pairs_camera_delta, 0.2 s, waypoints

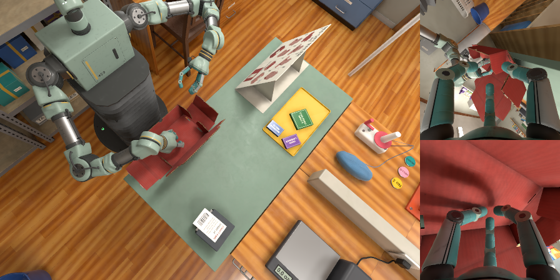R -154 7 1072, 27 -2 96, 70 -68 -21, 15, tips 0 -14 146, 14 8 147, -14 8 146. L -99 -234 1065, -49 85 21, 27 -9 96, 50, tips 0 33 147, 28 -17 146, -28 -17 147. Base. Camera 1919, 10 -29 -95

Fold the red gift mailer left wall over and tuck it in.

R: position x=-1 y=+3 z=+7 rotation rx=+0.4 ry=-0.6 rz=+0.3 grip=+13 thumb thumb_x=+0 thumb_y=-19 thumb_z=+6 index index_x=+0 index_y=+0 index_z=+0 middle middle_x=+0 middle_y=+0 middle_z=+0 | L: position x=-80 y=+70 z=+9 rotation rx=-2.5 ry=-1.0 rz=+0.7 thumb thumb_x=+0 thumb_y=-1 thumb_z=+0 index index_x=-1 index_y=+1 index_z=+0 middle middle_x=+0 middle_y=+1 middle_z=+0 | base forward=+0 left=+0 turn_left=+0.0
